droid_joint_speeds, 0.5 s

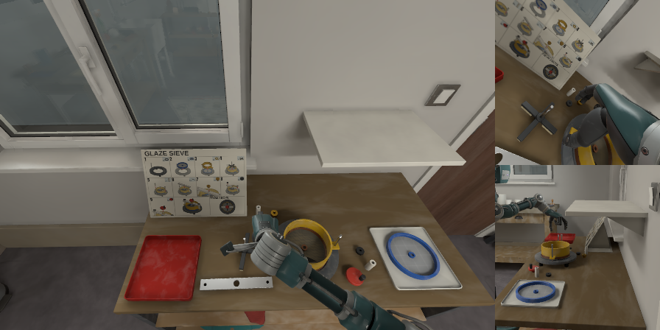R joints 12 29 -48 117 -8 -76 56, 457 -55 166, 13 -1 -99, 99 -1 13, 77, tips 15 1 124, 24 91 125, 6 93 125, -10 40 66, -22 40 60. Torso joints 857. Base. Camera 134 -6 821, 70 -3 -71, -4 -100 0

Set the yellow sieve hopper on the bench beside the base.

[-0.48, 0.65, 0.25, 0.30, -0.09, 0.45, 0.31, 0.62, 0.000, 0.034, 0.000, 0.000, -0.041, 0.000, 0.000, -0.038, 0.000, 0.000, 0.000, 0.000, 0.000, 0.000, 0.000, 0.001, 0.000, 0.000, 0.000]
